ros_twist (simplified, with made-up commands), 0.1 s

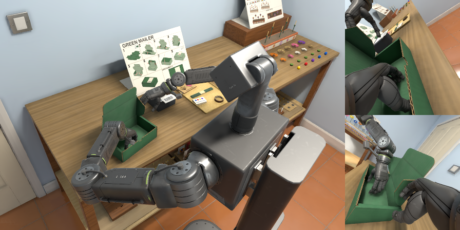R 555 -121 923, 11 34 -93, 50 79 35, 35, tips 13 15 104, 17 62 105, 3 64 105, -10 64 102, -23 66 92. L 517 29 816, -1 4 -100, -32 94 5, 52, tips 12 -7 104, 18 -71 106, 3 -72 105, -10 -72 103, -23 -74 92. Base. Camera -147 551 1770, 47 -57 -67, -74 -67 5

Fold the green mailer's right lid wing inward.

right_twist: {linear: {x: -0.036, y: -0.143, z: 0.029}, angular: {x: -0.11, y: -0.01, z: 0.04}}
right_gripper: {position: 0.037}
right_thumb: {thumb_x: 0.000, thumb_y: 0.000, thumb_z: 0.000}
right_index: {index_x: 0.000, index_y: 0.000, index_z: 0.000}
right_middle: {middle_x: 0.000, middle_y: 0.000, middle_z: 0.000}
right_ring: {ring_x: 0.000, ring_y: 0.000, ring_z: 0.000}
right_little: {little_x: 0.000, little_y: 0.000, little_z: 0.000}
left_twist: {linear: {x: 0.000, y: 0.000, z: 0.000}, angular: {x: 0.00, y: 0.00, z: 0.00}}
left_gripper: {position: 0.056}
left_thumb: {thumb_x: 0.000, thumb_y: 0.000, thumb_z: 0.000}
left_index: {index_x: -0.002, index_y: -0.014, index_z: -0.001}
left_middle: {middle_x: 0.000, middle_y: 0.000, middle_z: 0.000}
left_ring: {ring_x: 0.000, ring_y: 0.000, ring_z: 0.000}
left_little: {little_x: 0.000, little_y: 0.000, little_z: 0.000}
cmd_vel: {linear: {x: 0.000, y: 0.000}, angular: {z: 0.00}}
